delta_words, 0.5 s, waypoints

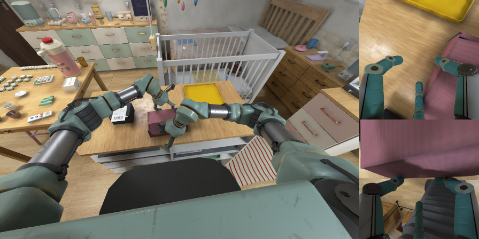R -61 544 299, -40 91 6, 77 37 -52, 74, tips 0 -44 147, 40 22 147, -40 23 147. L -84 552 527, 20 92 34, 89 -3 -46, 76, tips 0 45 146, 40 -23 147, -39 -23 147. Base. Camera 622, 0 80 60, 100 0 0

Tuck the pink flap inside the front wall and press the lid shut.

R left 6 up 24 away 22 cw 6 open 4t500495500i505497500m500500500 L right 1 down 1 near 2 tipaway 0 open 4t500505501i500500500m498501500 B500500500
